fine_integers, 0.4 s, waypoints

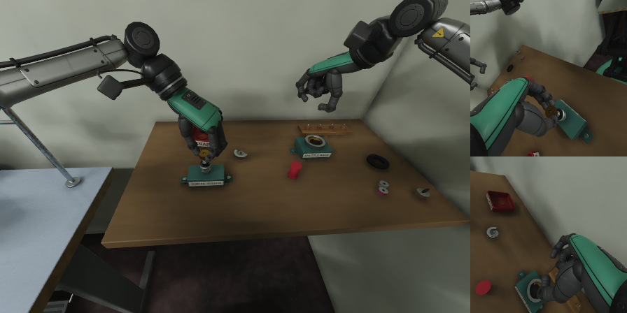R 565 -273 1016, 0 1 -100, 92 40 0, 21, tips 17 22 107, 17 72 107, 7 44 74, -10 40 66, -21 39 60. L 490 4 955, 1 0 -100, 44 90 1, 16, tips 15 -31 124, 23 -61 124, 6 -62 125, -11 -42 56, -22 -42 51. Base. Camera 179 -13 1230, 72 -13 -68, -15 -99 3
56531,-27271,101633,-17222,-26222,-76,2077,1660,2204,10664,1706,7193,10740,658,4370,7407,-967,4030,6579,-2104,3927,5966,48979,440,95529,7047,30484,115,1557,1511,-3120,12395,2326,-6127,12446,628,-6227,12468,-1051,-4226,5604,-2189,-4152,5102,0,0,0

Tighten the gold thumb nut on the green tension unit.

56529,-27319,101605,-17213,-26216,-85,2112,1657,2214,10663,1704,7198,10735,659,4372,7418,-974,4024,6553,-2074,3928,5967,48830,380,95433,13914,28167,99,65,1616,-5148,11691,2193,-5311,12174,525,-5318,12117,-1076,-4255,5575,-2130,-4105,5184,-7,10,2
